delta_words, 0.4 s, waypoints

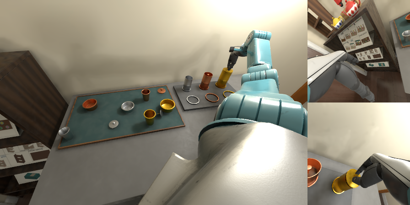R 466 372 676, 0 100 1, 23 0 97, 1, tips 16 37 124, 16 60 125, 7 45 63. L -500 314 -15, 0 100 0, 79 0 -62, 96, tips 15 12 123, 21 -106 124, 4 -106 125. Base. Head -52 45. Camera 1329, 0 71 71, 100 0 0

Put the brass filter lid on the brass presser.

R down 5 close 1t501512496i502489496m500500500 L right 0 E500500
